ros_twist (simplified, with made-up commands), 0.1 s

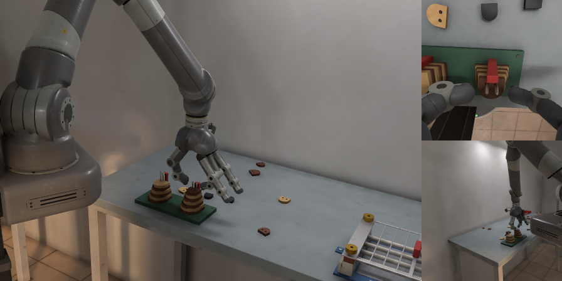R 466 41 81, 0 0 -100, 44 -90 0, 39, tips 0 -33 158, 30 122 159, 0 30 161, -30 120 161. Base. Camera -145 -922 638, 53 77 -35, 83 -55 5

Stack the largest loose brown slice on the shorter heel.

twist: {linear: {x: 0.152, y: 0.052, z: 0.035}, angular: {x: 0.01, y: -0.01, z: -0.17}}
gripper: {position: 0.040}
thumb: {thumb_x: 0.000, thumb_y: 0.000, thumb_z: 0.000}
index: {index_x: 0.000, index_y: 0.000, index_z: 0.000}
middle: {middle_x: 0.000, middle_y: 0.000, middle_z: 0.000}
ring: {ring_x: 0.000, ring_y: 0.025, ring_z: -0.018}
cmd_vel: {linear: {x: 0.000, y: 0.000}, angular: {z: 0.00}}
